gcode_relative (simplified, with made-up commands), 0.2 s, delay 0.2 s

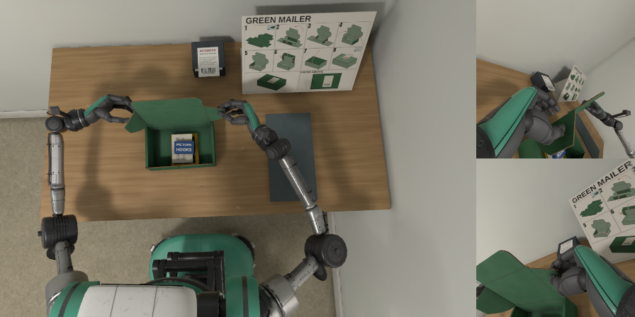R 648 -155 982, 17 94 -31, 98 -17 1, 0, tips 17 44 122, 24 56 125, 4 56 125, -12 57 122, -27 55 109. L 652 135 982, -33 -94 -12, -94 32 8, 25, tips 15 -27 124, 21 -67 126, 4 -67 125, -13 -67 121, -28 -69 109. Base. Camera 324 -196 1928, 18 -1 -98, -3 -100 0

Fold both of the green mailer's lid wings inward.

T2 G91 G1 X1.0 Y-14.9 Z-0.2 A0.0 B-0.9 C6.2 S14.3
T2 M100 (thumb) -0.2 -1.4 0.0
T2 M100 (middle) 0.0 1.4 0.1
T2 M100 (ring) 0.0 1.3 0.0
